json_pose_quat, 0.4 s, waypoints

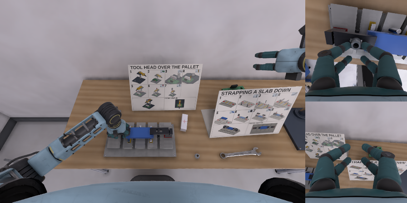R 498 -390 1268, 76 7 -64, 9 -100 0, 24, tips 19 -20 131, 19 20 131, -19 20 131, -19 -20 131. L 360 167 915, 0 3 -100, 12 -99 -3, 21, tips 19 18 131, 19 -19 131, -19 -18 131, -19 19 131. Base. Head 0 57. Camera 122 -1 1588, 54 0 -84, 0 -100 0
{"right": {"position": [0.498, -0.390, 1.268], "rotation": [0.020, -0.906, -0.039, -0.422], "gripper": 0.024, "thumb": [0.019, -0.020, 0.131], "index": [0.019, 0.020, 0.131], "middle": [-0.019, 0.020, 0.131], "ring": [-0.019, -0.020, 0.131]}, "left": {"position": [0.360, 0.167, 0.915], "rotation": [0.014, -0.998, -0.058, -0.001], "gripper": 0.021, "thumb": [0.019, 0.018, 0.131], "index": [0.019, -0.019, 0.131], "middle": [-0.019, -0.018, 0.131], "ring": [-0.019, 0.019, 0.131]}, "base": [0.000, 0.000, 0.000], "head": [-0.001, 0.999]}

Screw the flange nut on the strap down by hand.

{"right": {"position": [0.498, -0.390, 1.269], "rotation": [0.019, -0.905, -0.040, -0.422], "ring": [-0.019, -0.021, 0.131]}, "left": {"gripper": 0.000, "thumb": [0.019, 0.008, 0.128], "index": [0.019, -0.003, 0.126], "middle": [-0.019, -0.001, 0.125], "ring": [-0.019, 0.004, 0.126]}, "base": [0.000, 0.000, 0.001]}
